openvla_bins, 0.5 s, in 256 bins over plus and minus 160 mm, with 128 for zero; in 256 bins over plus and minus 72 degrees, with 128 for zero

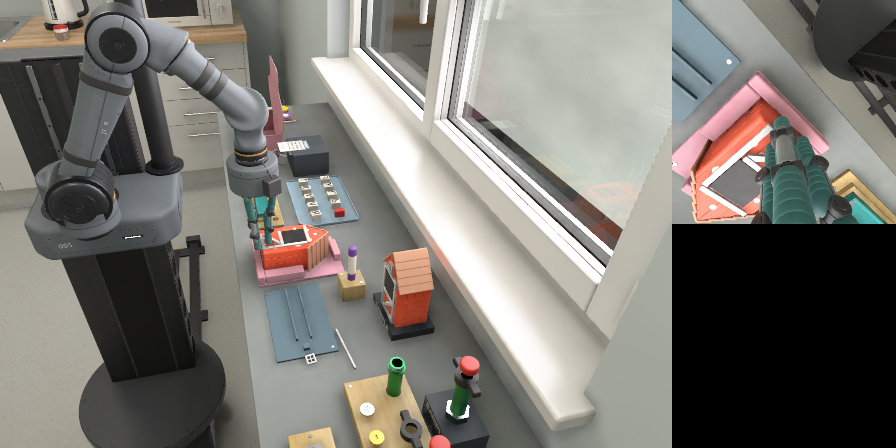R -166 34 1061, -1 81 58, -97 13 -20, 19. Camera 1557, 1 -81 -58

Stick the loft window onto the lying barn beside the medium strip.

136 126 110 127 127 121 37
